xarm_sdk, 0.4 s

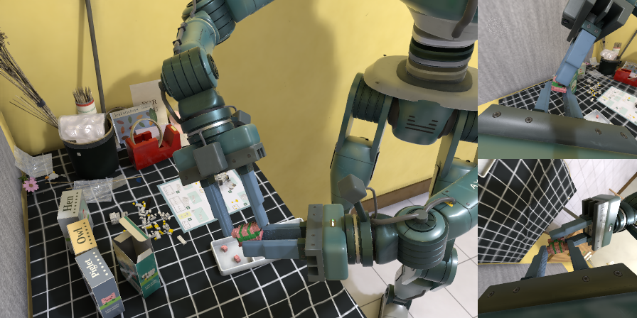R 588 -236 248, 40 53 -74, -28 85 45, 39. L 595 -218 223, 23 -95 -21, -95 -17 -28, 24. Camera 936 -106 665, -72 -28 -64, -37 93 0
right.set_servo_cartesian([587.7, -235.7, 247.7, 148.8, 29.5, -178.2])
right.set_gripper_position(303)
left.set_servo_cartesian([594.9, -218.0, 223.4, -126.8, -69.6, -131.3])
left.set_gripper_position(182)

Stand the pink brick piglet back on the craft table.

right.set_servo_cartesian([587.4, -235.1, 247.7, 148.7, 29.5, -178.2])
right.set_gripper_position(0)
left.set_servo_cartesian([594.9, -218.0, 223.4, -127.0, -69.5, -131.0])
left.set_gripper_position(307)
